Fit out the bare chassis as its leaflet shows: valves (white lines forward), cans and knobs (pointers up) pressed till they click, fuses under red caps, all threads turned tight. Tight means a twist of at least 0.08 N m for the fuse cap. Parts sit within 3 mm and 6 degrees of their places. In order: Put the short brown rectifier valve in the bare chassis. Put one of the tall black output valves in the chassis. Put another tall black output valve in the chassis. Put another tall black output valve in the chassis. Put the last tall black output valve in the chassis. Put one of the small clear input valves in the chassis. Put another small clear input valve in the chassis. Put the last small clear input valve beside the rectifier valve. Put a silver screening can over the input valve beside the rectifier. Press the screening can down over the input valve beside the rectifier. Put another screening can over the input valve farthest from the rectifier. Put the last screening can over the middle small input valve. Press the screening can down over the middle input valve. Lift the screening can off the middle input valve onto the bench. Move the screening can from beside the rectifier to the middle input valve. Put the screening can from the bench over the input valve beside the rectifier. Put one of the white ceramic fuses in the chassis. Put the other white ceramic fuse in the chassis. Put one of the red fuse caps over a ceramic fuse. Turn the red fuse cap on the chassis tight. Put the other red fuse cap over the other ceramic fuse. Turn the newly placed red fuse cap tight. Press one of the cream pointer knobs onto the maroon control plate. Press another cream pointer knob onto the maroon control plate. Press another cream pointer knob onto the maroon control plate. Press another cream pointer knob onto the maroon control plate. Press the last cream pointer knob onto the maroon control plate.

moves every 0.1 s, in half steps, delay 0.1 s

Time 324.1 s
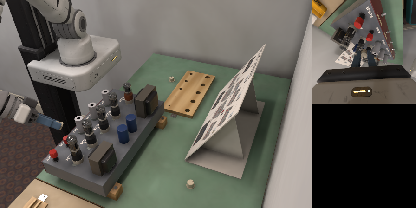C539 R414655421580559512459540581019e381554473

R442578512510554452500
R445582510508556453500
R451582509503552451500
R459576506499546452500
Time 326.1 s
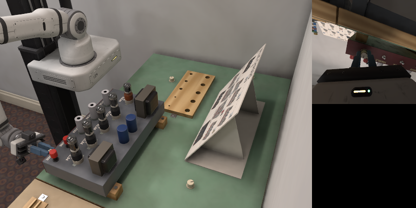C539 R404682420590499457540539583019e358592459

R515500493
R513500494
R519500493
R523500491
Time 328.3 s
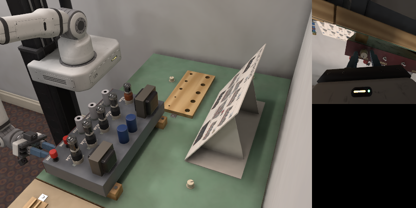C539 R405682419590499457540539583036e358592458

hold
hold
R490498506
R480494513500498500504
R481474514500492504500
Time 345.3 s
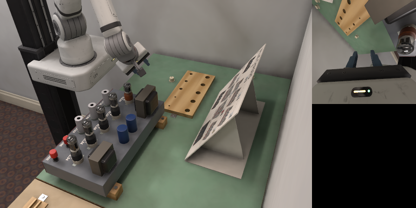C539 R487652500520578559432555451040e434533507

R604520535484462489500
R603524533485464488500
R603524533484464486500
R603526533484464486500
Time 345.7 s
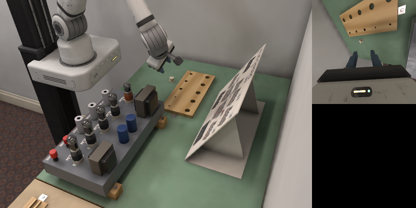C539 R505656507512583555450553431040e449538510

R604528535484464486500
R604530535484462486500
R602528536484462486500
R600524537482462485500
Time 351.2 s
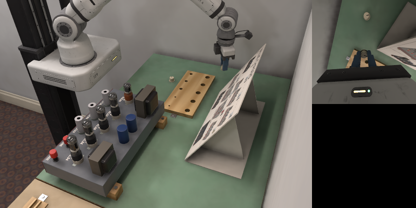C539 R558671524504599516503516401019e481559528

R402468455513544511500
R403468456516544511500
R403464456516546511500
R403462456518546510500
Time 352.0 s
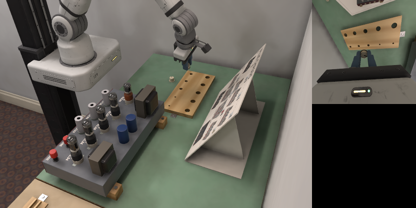C539 R517656507509593537439534428019e452538516

R402460466519548507500
R401462469519548507500
R400468467520550506500
R400472467521552508500
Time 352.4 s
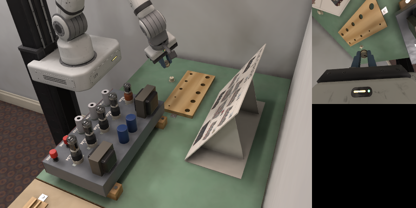C539 R496648500520587544417539460019e435530515

R401476465524556509500
R401482465524558509500
R401490460526562508500
R401496457529566508500
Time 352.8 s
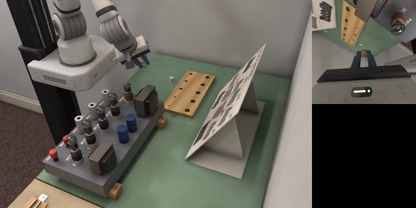C539 R475644492536581547408538506019e422527515

R402504452532568511500
R403510449534570510500
R407518447539570509500
R408524446542572507500
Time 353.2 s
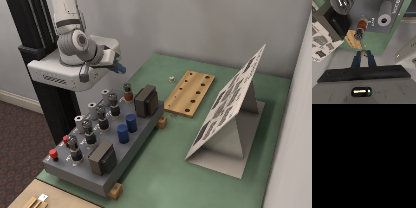C539 R455646482555572543422524558019e412528508

R409530448544570503500
R413534450548570501500
R417538452550568497500
R421544455551566495500
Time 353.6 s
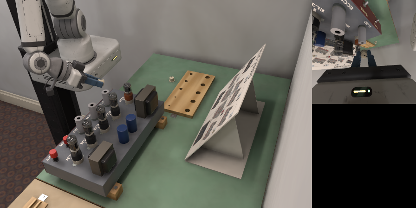C539 R438652472574558533462497592019e398535493

R425548462553564491500
R432550466554562485500
R442552470556560480500
R448554473556558477500
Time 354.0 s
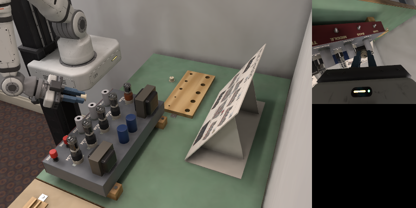C539 R423662464591539515503460592019e378550477

R458554477557556474500
R466556483557554470500
R474558485556552466500
R479558485554548462500
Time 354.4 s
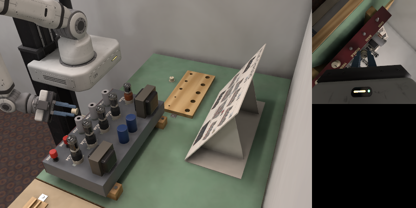C539 R415674460598517489521424561019e359572468

R490550487544538468500
R498538489533528477500
R508520490519516489500
R512508493509508495500
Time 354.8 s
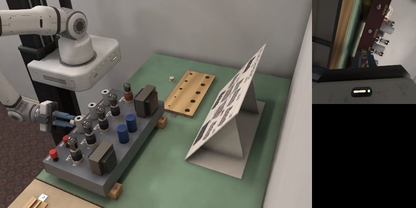C539 R414682457595505471516408536019e351588464

R510502496502502499500
R503500498
hold
hold
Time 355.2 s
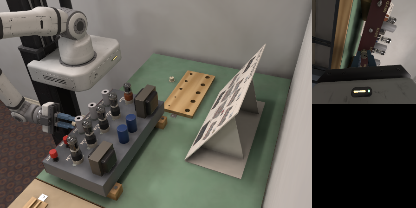C539 R416682456595505470516408535019e352588463

hold
R505498497
R511498495
R518498491
R520498490
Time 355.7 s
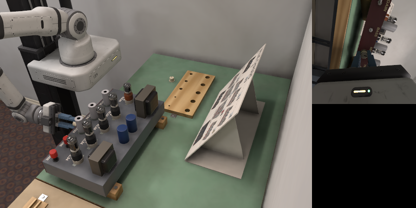C539 R418682455595505470516408535019e354588462

R516498492
R513500494
hold
hold
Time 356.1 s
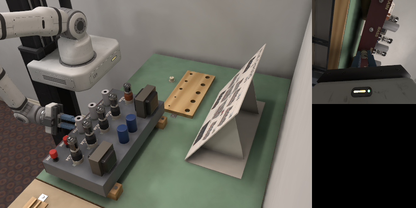C539 R420682454595505470516408535019e357588461

hold
hold
R506498499
R511498495
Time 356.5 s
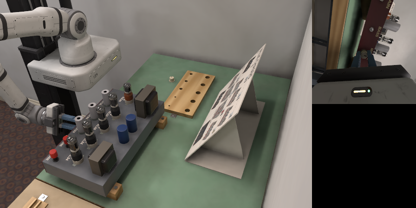C539 R421682454595505470516408535019e358588460

R515498493
R516498492
R522498489
R528498488
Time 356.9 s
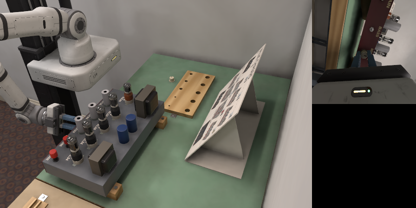C539 R421682454595505470516408535019e359588459

R531498486
R533498485
R531498486
hold
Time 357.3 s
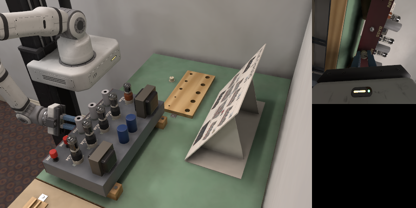C539 R422682453595505470516408535019e360588459

hold
R518498491
R506498499
R500498500
R497498502
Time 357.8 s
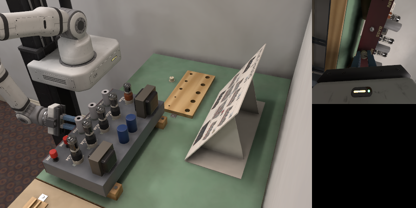C539 R422682453595505469516408535019e359588459

R495498503
hold
hold
R495498503500498500517
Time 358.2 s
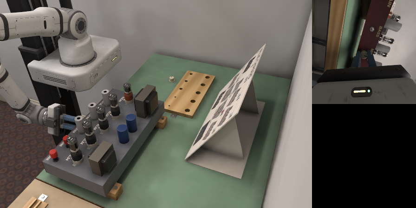C539 R422682453595505469516408535019e359588459

hold
hold
hold
hold
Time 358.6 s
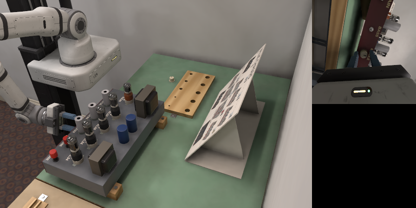C539 R421682454595505470516408535036e358588460

hold
hold
hold
R490498506497500502500
R478494511491496505504
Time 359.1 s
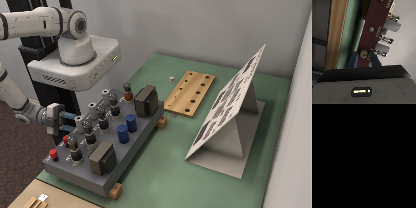C539 R420682454595505470516408536036e357588460

R475480513475486517500
R481468514458474528500
R487460517445464536500
R493456519439458538500
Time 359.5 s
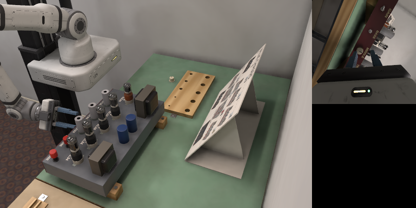C539 R416676457597516483523425562040e358575467

R502454522436452537500
R513456525437448531500
R524458528438444526500
R532460530441442522500
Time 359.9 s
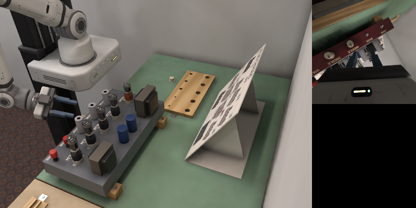C539 R418667463593537506507466594040e371555475

R543462535442438517500
R551462537444434511500
R556466538447432505500
R561468542449430501500
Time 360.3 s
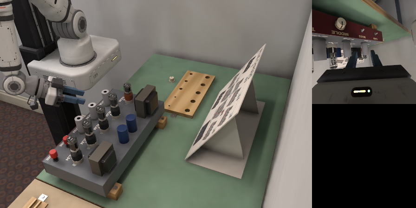C539 R428660470580552529463506593040e389542484

R565470545451430497500
R569472544452428494500
R572478545455426492500
R573480547458426488500
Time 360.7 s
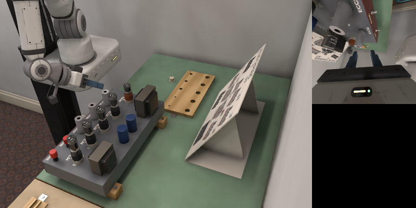C539 R443654480562564546423535554040e405534494

R576484547460426485500
R579488545462424484500
R583492543462424481500
R586496541466424479500
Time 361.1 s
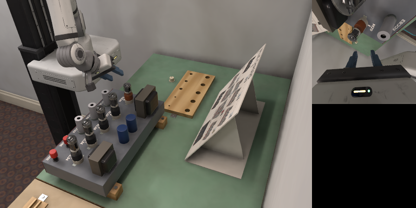C539 R459652490541573555415552494040e418531503

R591500541468424478500
R594506539468424475500
R596510535468424475500
R597514532471422476500
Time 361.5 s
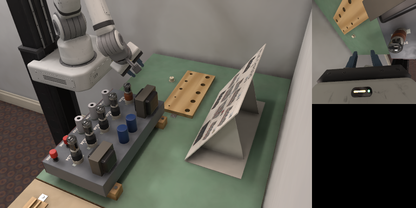C539 R478653498522581555444556439040e431531509

R597518532474422476500
R596522530474422476500
R592522531475422475500
R589522530476420477500
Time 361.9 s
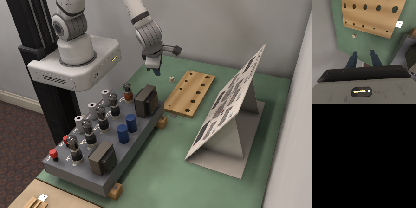C539 R498657505507588546498546411040e445535512

R585522528478418479500
R583522529479418480500
R581522528480418482500
R581520528479418485500
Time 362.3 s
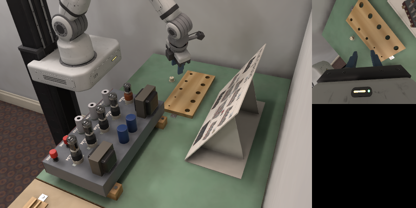C539 R516662511495595532556529422040e458541518

R582518527480418486500
R583516529481418488500
R586516529482416490500
R589516530483416492500
